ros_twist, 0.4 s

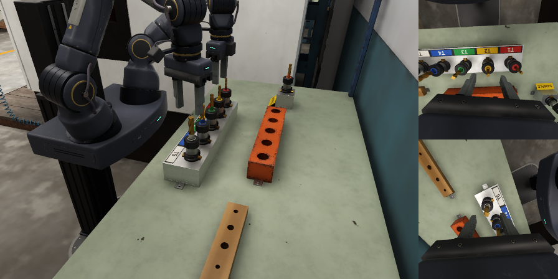R 399 -174 1064, 1 -1 -100, -94 34 -1, 54. L 400 89 1050, -1 0 -100, 13 99 0, 54. Base. Camera 648 -771 1369, -26 81 -53, 95 32 1

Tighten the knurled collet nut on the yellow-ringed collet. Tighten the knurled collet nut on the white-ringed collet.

right_twist: {linear: {x: -0.029, y: 0.000, z: 0.041}, angular: {x: 0.00, y: 0.03, z: 1.74}}
right_gripper: {position: 0.054}
left_twist: {linear: {x: -0.014, y: 0.000, z: 0.029}, angular: {x: 0.00, y: -0.02, z: 1.75}}
left_gripper: {position: 0.054}
cmd_vel: {linear: {x: 0.000, y: 0.000}, angular: {z: 0.000}}
